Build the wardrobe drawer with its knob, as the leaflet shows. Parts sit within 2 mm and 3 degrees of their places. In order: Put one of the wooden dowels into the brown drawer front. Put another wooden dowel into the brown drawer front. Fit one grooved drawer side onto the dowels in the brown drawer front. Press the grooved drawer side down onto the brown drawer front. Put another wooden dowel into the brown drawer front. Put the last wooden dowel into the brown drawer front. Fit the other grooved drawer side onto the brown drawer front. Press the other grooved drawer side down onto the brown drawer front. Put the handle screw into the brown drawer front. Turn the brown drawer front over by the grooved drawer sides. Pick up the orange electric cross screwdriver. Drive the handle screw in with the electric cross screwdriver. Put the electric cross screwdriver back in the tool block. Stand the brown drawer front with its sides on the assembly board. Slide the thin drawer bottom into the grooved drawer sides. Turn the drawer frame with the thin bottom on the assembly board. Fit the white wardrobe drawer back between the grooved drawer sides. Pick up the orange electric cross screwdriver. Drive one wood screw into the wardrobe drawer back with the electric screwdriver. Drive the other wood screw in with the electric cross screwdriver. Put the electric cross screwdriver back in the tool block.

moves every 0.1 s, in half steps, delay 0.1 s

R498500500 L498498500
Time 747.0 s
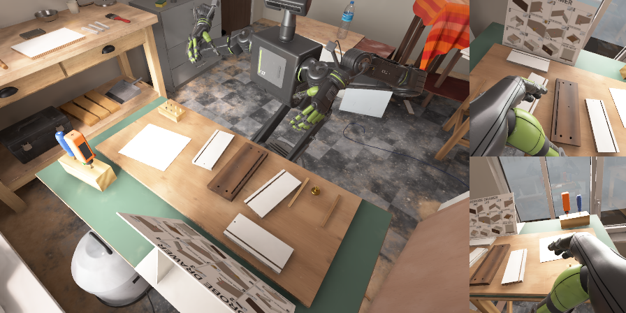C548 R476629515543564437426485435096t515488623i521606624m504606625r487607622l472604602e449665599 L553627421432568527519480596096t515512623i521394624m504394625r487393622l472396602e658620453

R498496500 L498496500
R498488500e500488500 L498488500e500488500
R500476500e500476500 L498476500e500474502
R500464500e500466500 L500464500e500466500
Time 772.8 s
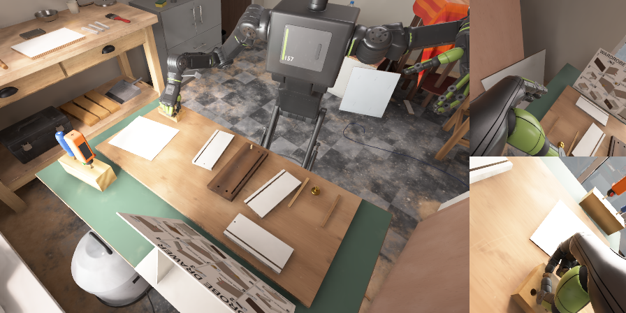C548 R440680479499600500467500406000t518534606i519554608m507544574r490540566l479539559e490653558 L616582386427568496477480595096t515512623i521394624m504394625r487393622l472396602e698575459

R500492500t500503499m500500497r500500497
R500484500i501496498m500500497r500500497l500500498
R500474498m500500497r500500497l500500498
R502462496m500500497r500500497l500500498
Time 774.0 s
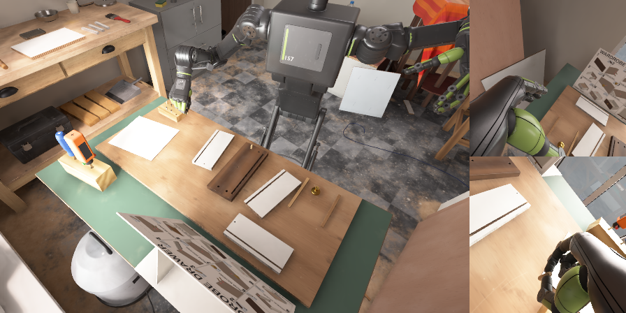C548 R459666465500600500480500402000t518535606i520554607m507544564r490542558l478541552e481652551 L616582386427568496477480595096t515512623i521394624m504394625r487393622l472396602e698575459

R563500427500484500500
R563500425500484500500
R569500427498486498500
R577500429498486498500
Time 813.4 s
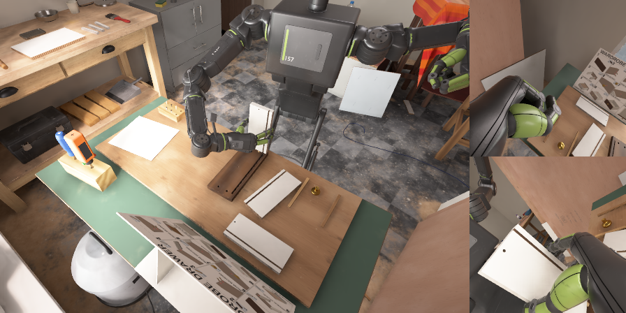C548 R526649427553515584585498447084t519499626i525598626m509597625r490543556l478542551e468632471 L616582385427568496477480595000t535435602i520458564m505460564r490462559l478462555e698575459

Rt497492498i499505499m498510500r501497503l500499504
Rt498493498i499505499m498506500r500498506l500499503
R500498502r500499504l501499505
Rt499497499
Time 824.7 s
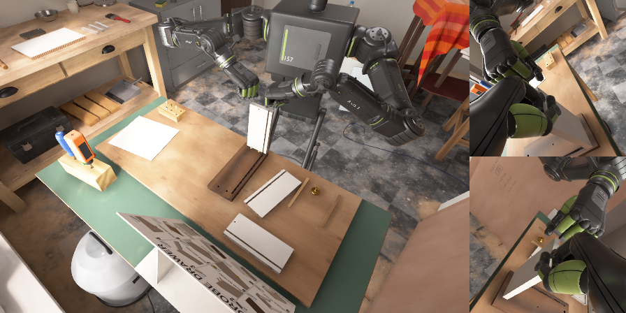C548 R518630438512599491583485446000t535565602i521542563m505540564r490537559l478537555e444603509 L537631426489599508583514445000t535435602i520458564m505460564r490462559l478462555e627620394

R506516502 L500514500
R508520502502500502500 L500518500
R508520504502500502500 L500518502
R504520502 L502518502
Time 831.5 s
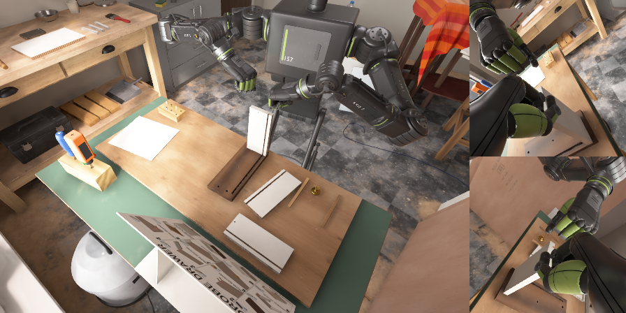C548 R515625441510599492583487446000t535565602i521542563m505540564r490537559l478537555e443601512 L539631424488599508582514445000t535435602i520458564m505460564r490462559l478462555e629621394

R502496502
hold
hold
Rt499498502i500498504
Rt499486513i500495526m500501501
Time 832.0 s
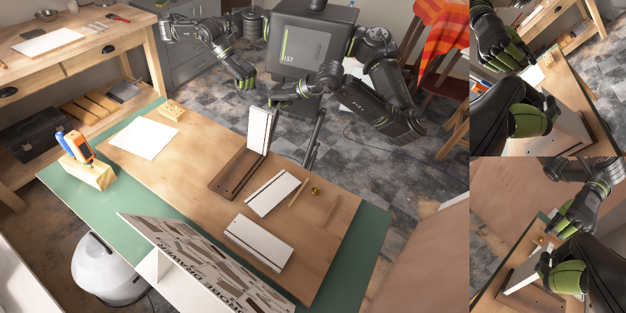C548 R515624441510599492583487446000t535565602i521542564m505540564r490537559l478537555e443601512 L539631424488599508582514445000t535435602i520458564m505460564r490462559l478462555e629621394

Rt494461523i500513552m500501505r500501501l500501501
Rt484437520i498551557m501502507r500501503
Rt482440508i497566535m501501506r500502506l501501504
Rt486460498i496551507m501502505
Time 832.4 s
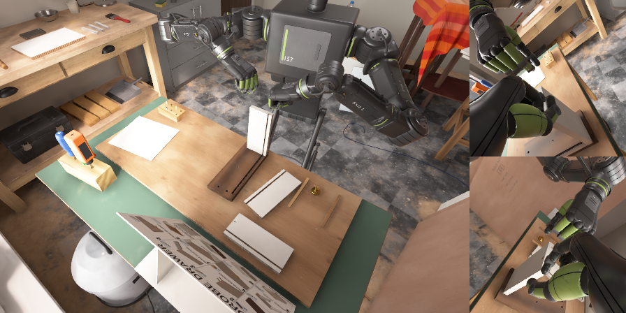C548 R515624441510599492583487446041t522506627i519583627m506542571r490538562l478538556e443601512 L539631424488599508582514445000t535435602i520458564m505460564r490462559l478462555e629621394

Rt493481496i496523497m500502504
Rl500501501
Rr500501501l500501501
R502496500t500511501i500494501 L504498500
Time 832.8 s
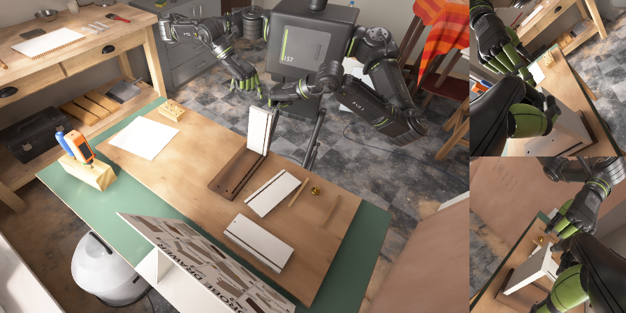C548 R515624441510599492583487446071t515488623i515604624m506544574r490539565l479539559e443601512 L539631424488599508582514445000t535435602i520458564m505460564r490462559l478462555e629621394

R498492494496504498500i500488501 L506498496500498502500
R490484486492508494500t500514500i500488500 L510498492500494502500
R482474476488514492500t500511495 L516496488500492502500e528492500
R476464468482518490500t500512488i500491488 L520494482498490504500e532492502
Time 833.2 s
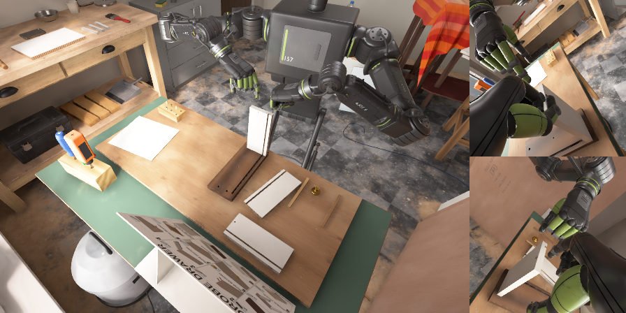C548 R513622439513598487580482443050t515502624i515591626m506544575r490540566l479539560e443601513 L541631422487599507584515447000t535435602i520458564m505460564r490462559l478462555e631621395

R472460464478522488500t500512484i500488483 L522494478498488504500
R470458462478522486500t501510487i501490484 L524496478500486504500
R471458460478522486500t501512493i501491492 L524496478500486504500
R471458460478524486500t501510497i501490498 L524496476500486504500
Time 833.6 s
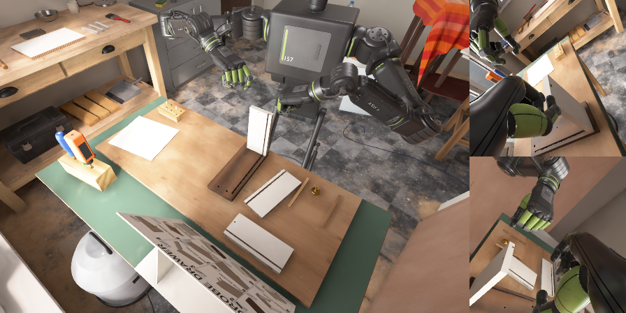C548 R507613429519593470568465435029t516517608i516577608m506544575r490540566l479539560e443600519 L545630417484599505588517456000t535435602i520458564m505460564r490462559l478462555e639620396

R471458460478524486500t501511499i501488500 L524496476500486504500
R470458462478522488500t500501499i500498499m500500499l500500499 L522496476500486504500
R466456468476520488500t500508497i501493496m500500497r500500498l500500498e502492514 L522494478498488504500
R464452474474518486500t500503500i500497500m499500500r500500501l501500500 L524494478498488504500
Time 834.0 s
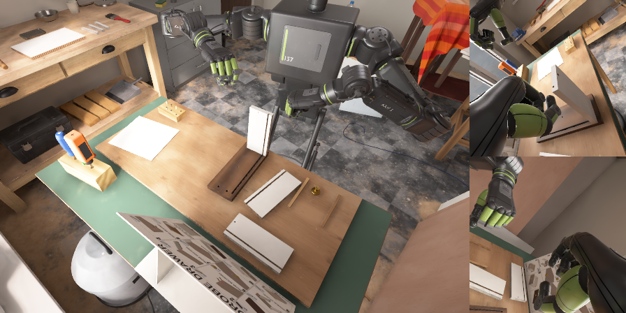C548 R499603419522583450550446432013t517527606i517567606m506544573r490540565l478539559e443599522 L550629411480598503592520466000t535435602i520458564m505460564r490462559l478462555e649619398

R460446482474518486500t500501499i501492498m500500499r500500499l501500500 L524494478500486504500
R456446487474516484500t501508497i502485495m500500498r500501498l500501498 L524496478500486504500
R454444489472514484500t500499500i500499500m500500501r500500501l500500501 L522496476500486504500
R454444489472514486500t501508498i500496499m500500499r500500499l500500499 L522496476500486504500
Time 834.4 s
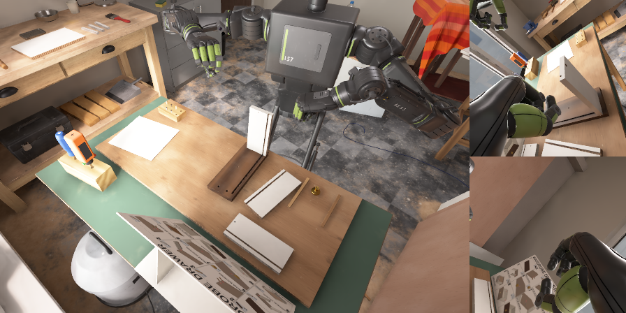C548 R491592414524571434535430438001t517533604i519556603m506543572r490541564l479540558e444599527 L555628406477597500594523475000t535435602i520458564m505460564r490462559l478462555e655619401

R454444489472514486500t500496503i498509505m500500502r500500502l500500501 L522496478498488504500
R456444491472514486500i499506503m500500502l500500501 L522494478498488504500
R456446497472512486500m500500502 L524496478500486504500
R456450503472510488500 L522496478500486504500
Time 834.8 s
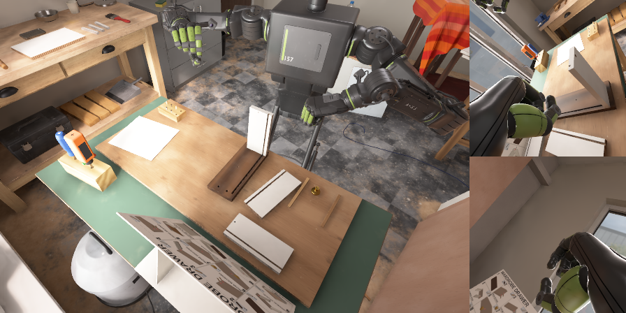C548 R480579411524552418521415452007t517531606i518563608m506543574r490540566l479539559e445598531 L559628401474597497595525484000t535435602i520458564m505460564r490462559l478462555e661618404

R462458510474506492500 L520496482500490502500
R468466514478504496500 L516496486500492502500
R470470514480504496500 L514496486500490502500
R466464520476504496500e508564488 L516496484498490504500
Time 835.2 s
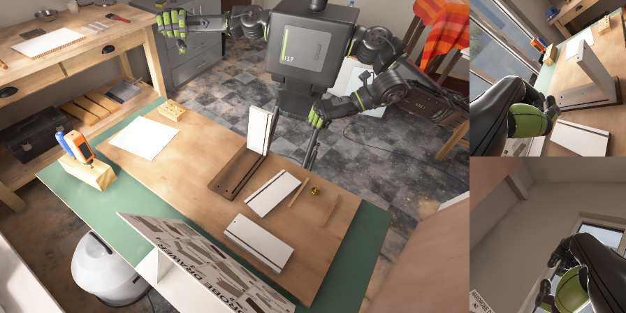C548 R472570413523535409513406467009t517530607i518564608m506543574r490541566l479539560e445604532 L563627397472596495596527492000t535435602i520458564m505460564r490462559l478462555e667617407

R460460525472502496500e514584478 L520496480498488504500
R458468533470500498500e522598466 L522496480500488504500
R459480541470500504500e533606458 L522494478500488504500
R465502550476496512500 L522496478500486504500
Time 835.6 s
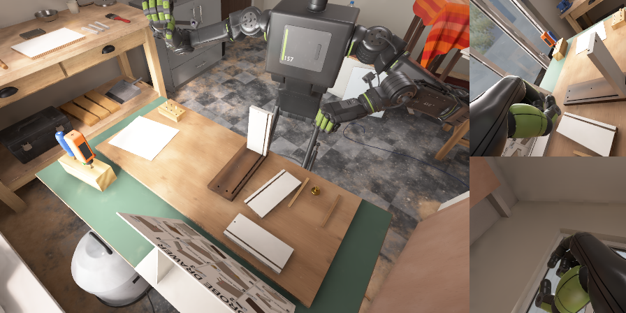C548 R461561420522512403511401491009t517530607i518564608m506543574r490541566l479539560e451627526 L567627391470595492595530502000t535435602i520458564m505460564r490462559l478462555e673614411

R473522556482492518500 L522494478498486504500
R483544554494492522500 L524494478498486504500
R491564546506492524500 L524494478500486504500
R498578540514492526500e520520532 L522496478500488504500
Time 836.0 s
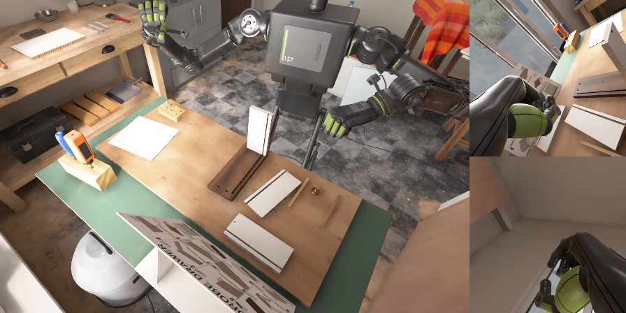C548 R456568430524508403524403498009t517530607i518564608m506543574r490541566l479539560e457640523 L572626386468594488594533510000t535435602i520458564m505460564r490462559l478462555e677612415

R500590534522492524500e515508542 L522496478500488504500
R500592530528494522500e511500548 L522494476498486504500
R498588530530496518500e509494550 L522496476498486504500
R496584532532498514500e509490552 L522496478500486504500
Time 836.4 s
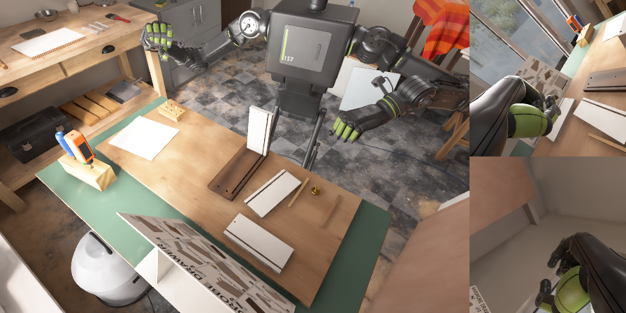C548 R455589438525527407541410485009t517530607i518564608m506543574r490541566l479539560e462643532 L576625381467593485591536520000t535435602i520458564m505460564r490462559l478462555e681609418

R492580532534500512500e509488550 L522494478500486504500
R490578532534504510500e509486548 L522494478498486504500
R490578532534504508500e509486546 L522496478498486504500
R490578532534504508500e509484542 L522496478500488504500
